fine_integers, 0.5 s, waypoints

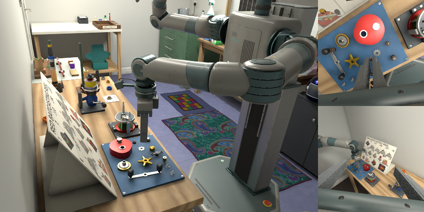R 458 -266 498, 62 66 -42, 65 -73 -20, 128. L 655 162 66, 0 0 -100, -37 -93 0, 8. Base. Camera 952 870 575, -40 -80 -45, -91 42 5
45770,-26603,49759,-21708,-6665,-12625,12800,65516,16175,6561,-30803,5975,-55,813,0,0,0

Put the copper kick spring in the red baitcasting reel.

45768,-26671,49742,-21705,-6674,-12635,12800,66876,9086,9568,-27746,14802,33,750,15,17,-3
